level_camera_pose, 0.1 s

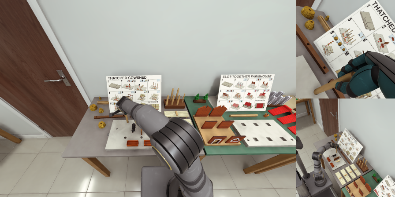R -149 527 434, 0 100 2, -27 -2 96, 6, tips 13 30 104, 20 49 105, 5 48 105. Base. Camera 662, 0 68 74, 100 0 0
R463632359500600502473498596006t500500500i500500500m500500500 B500500500

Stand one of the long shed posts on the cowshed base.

R463633359501600502473498596000t501511497i499494498m500495497
